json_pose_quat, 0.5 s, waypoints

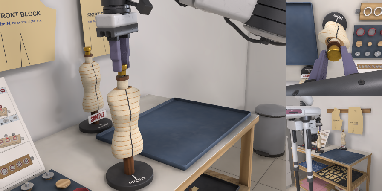R 597 421 1073, 1 -1 -100, -38 92 -1, 27. Base. Camera 25 830 1213, 74 -61 -30, -65 -76 -5
{"arm": {"position": [0.597, 0.421, 1.073], "rotation": [0.003, -0.196, 0.981, -0.004], "gripper": 0.027}, "base": [0.000, 0.000, 0.000]}

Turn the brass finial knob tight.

{"arm": {"rotation": [0.000, -0.250, 0.968, -0.005], "gripper": 0.042}}
